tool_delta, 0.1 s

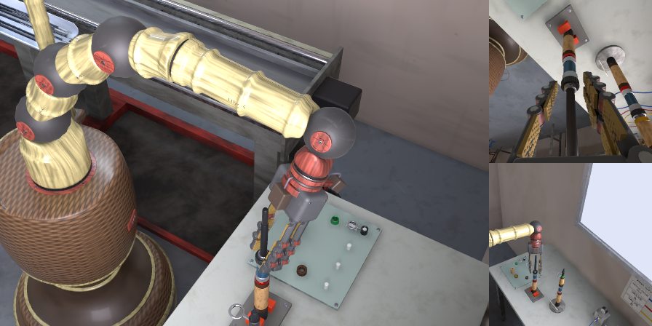R 41 919 601, -34 92 -20, 48 -1 -88, 43. Camera 1166, 0 75 67, 100 0 0

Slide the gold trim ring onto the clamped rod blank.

R499499500492500479500
